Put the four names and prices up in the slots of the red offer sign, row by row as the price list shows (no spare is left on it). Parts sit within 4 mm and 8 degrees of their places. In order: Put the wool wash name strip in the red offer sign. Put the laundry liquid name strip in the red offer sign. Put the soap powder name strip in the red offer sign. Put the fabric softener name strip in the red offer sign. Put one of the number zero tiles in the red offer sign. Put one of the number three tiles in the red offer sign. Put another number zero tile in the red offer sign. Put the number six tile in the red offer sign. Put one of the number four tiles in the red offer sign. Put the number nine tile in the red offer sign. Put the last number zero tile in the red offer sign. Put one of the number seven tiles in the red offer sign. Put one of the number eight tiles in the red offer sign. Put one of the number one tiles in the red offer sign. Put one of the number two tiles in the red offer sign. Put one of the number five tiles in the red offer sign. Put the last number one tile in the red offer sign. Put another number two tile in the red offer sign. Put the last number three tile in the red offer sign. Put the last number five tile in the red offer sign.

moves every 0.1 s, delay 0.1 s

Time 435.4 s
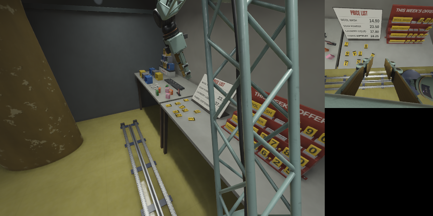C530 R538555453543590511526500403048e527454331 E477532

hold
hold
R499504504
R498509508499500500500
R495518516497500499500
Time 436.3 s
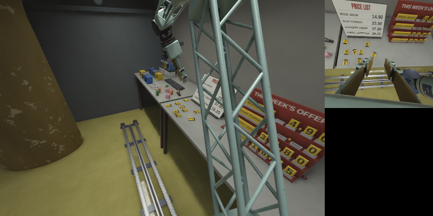C530 R535567465543590506525494403048e524462346 E477532

R486548545496499498500
R486549546497499499500
R487549545498499499500
R487548545
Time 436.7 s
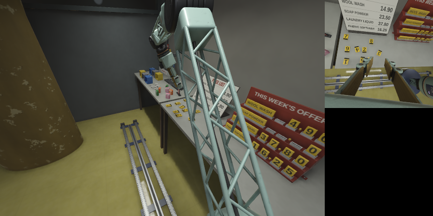C530 R530584481545589499526487404048e518481370 E477532

R487549545501499499500
R487548545501498500500
R487549545
R487547544
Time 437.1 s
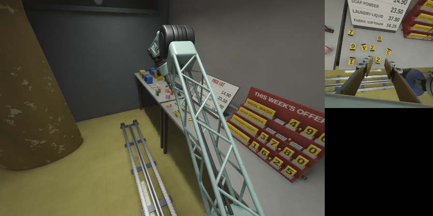C530 R524607502545589497526483405048e513505390 E477532

R487547543504499500500
R487546543505499500500
R488546543506498500500
R488545542508498501500
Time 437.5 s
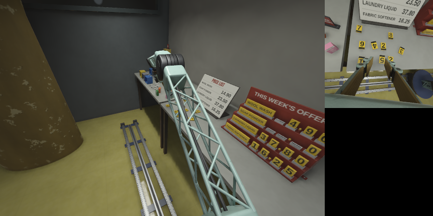C530 R519626519545589499526486404048e508532405 E477532

R489544539509499501500
R490538532509499501500
R492533526508498501500
R495522517507498501500
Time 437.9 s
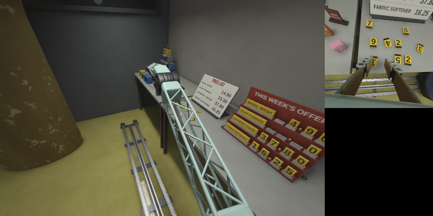C530 R515644533543590506526494404048e506556413 E477532

R497515510505499501500
R498508505504499501500
R498504503
hold
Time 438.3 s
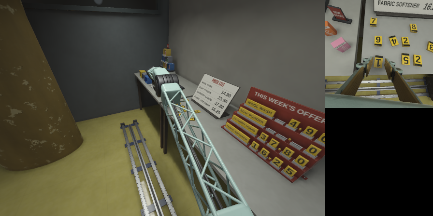C530 R514650537543590511527499404048e505559414 E477532

hold
hold
hold
R500503500
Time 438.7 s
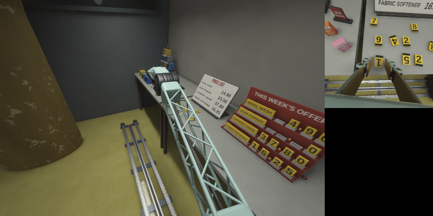C530 R513650537542590512528500404048e505556413 E477532

R500506499
R499511499
R499515499
R499516499
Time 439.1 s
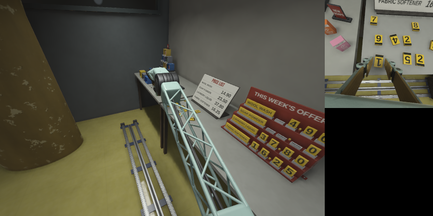C530 R513653537542590512528500404048e505556413 E477532

R500514499
R500508500
R500505500
hold
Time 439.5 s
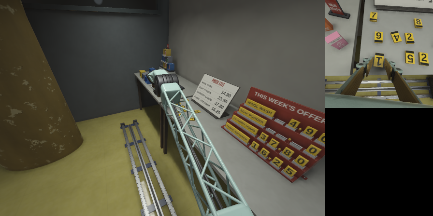C530 R513658536542590512528500404048e505558414 E477532

hold
hold
R500500500500500501489
hold
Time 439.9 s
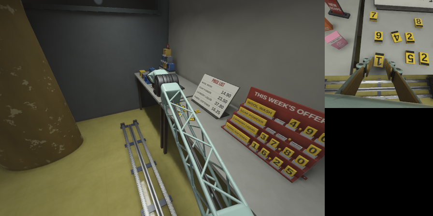C530 R513658536542590512528500404048e505558414 E477532

hold
hold
hold
R500500500500500500497
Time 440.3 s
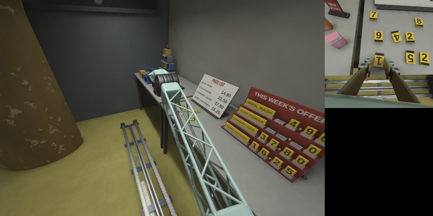C530 R513658536541590512528500404038e505558414 E477532

hold
R500500500500500500496
R500500500500500500508
hold
